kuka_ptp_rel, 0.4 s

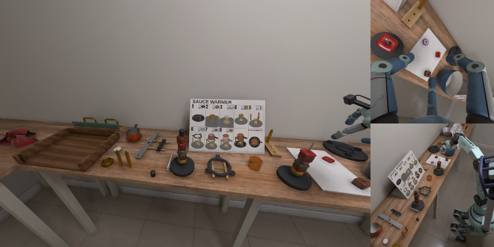R joints 52 1 80 30 57 27, 457 -361 252, 57 -25 -78, 1 -95 32, 67, tips 0 -48 147, 34 20 147, -32 18 147. Torso joints 67. Base. Camera 100 210 478, 88 0 -47, 0 -100 0

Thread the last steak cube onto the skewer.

PTP_REL {A1 -1.85, A2 1.45, A3 1.54, A4 -12.61, A5 -6.96, A6 20.51}
GRIP(48.8)
SET_thumb({thumb_x 0.0, thumb_y 6.7, thumb_z -0.9})
SET_index({index_x -5.3, index_y -2.9, index_z -0.9})
SET_middle({middle_x 3.9, middle_y -2.6, middle_z -1.0})
